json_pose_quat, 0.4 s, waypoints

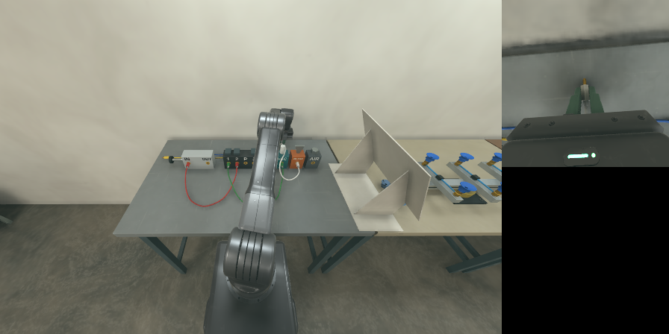R 822 -205 23, 14 0 -99, 1 -100 0, 14. Base. Head 0 45. Camera -85 -1 708, 71 0 -71, 0 -100 0
{"arm": {"position": [0.822, -0.205, 0.023], "rotation": [0.001, 0.998, 0.004, 0.068], "gripper": 0.014}, "base": [0.000, 0.000, 0.000], "head": [0.001, 0.782]}

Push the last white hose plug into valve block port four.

{"arm": {"position": [0.727, -0.202, 0.148], "rotation": [-0.031, 0.990, -0.009, 0.135], "gripper": 0.000}}
